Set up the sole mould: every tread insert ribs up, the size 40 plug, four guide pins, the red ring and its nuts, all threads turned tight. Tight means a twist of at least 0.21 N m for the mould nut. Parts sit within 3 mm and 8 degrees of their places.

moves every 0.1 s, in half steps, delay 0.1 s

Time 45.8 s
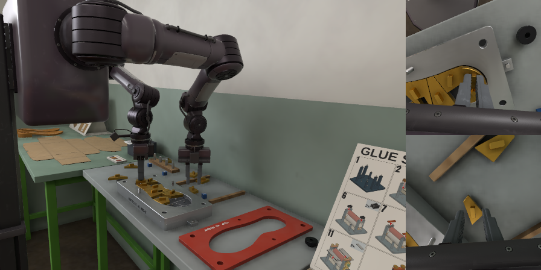C510 R493592501500600500600500505028e509486438 L447587497500600499479501598007e405488550

R500514497500502500472 L500510497500500500510
R499508496
hold
hold
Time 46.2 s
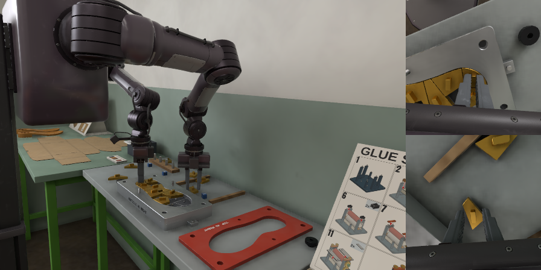C510 R493596500500600500600500505028e508488438 L447589497500600500480500598007e406490550

hold
hold
hold
R499498498
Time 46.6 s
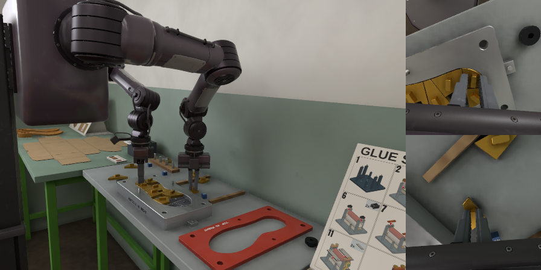C510 R493596500500600500600500505007e509488438 L447590497500600500479500598017e406490550

R499496498
R499486498 L500494497
R499476496500498500500e501480502 L499486498
R499468488500490500500 L492478503500508500500
R494462479500480500500 L485474510500518500521
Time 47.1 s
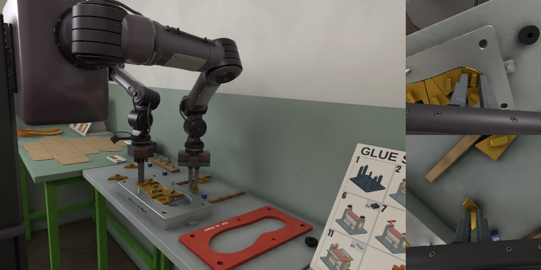C510 R493594500500600500600500505007e509486438 L447589498500600499479501598017e405489550

R487460462500462500500 L472476522500534500500
R482460445500442500500 L459482535500550500500
R477466429500424500500 L448488547502566499500e424472514
R475474420500412500500e520448461 L438492554502578499500
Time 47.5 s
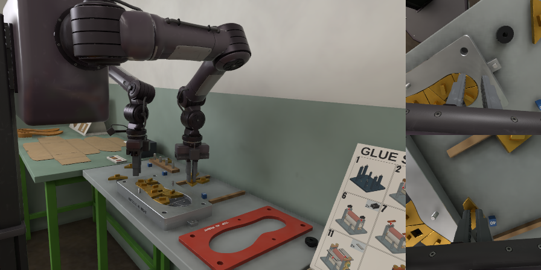C510 R491585493500600500594500534007e513478433 L441584503500600499505501600031e396485553

R474482416500408500500e514452466 L435494556501582502500
R473486414500408500500e513458464 L437498555501582502500
R475492413500408500500e511466466 L444500549500572500500
R476498415498408501500e516490462 L454502539500560500500e422506485
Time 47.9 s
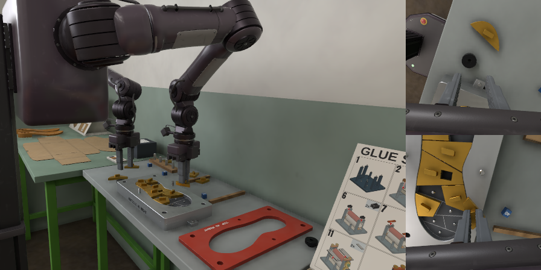C510 R485581475500600501551499586007e517467424 L428583516500600500561500579038e374480554

R477502426498420501500e517504464 L470502526501542502500e447512488
R482504438500434500500e517518466 L481502515501526502500
R489502457500454500500e511516476 L492500506
R492502473500472500500 L498500501
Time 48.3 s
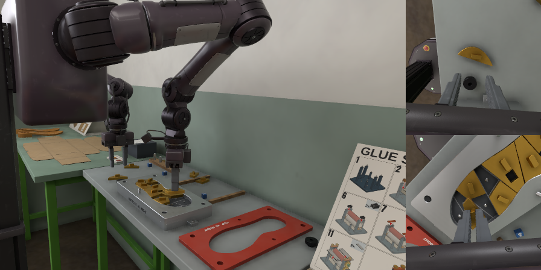C510 R480581459500600500492500600007e521467416 L420583522499600499584501555038e361482551

R494502487500486500500
L499498498502500499500
hold
hold
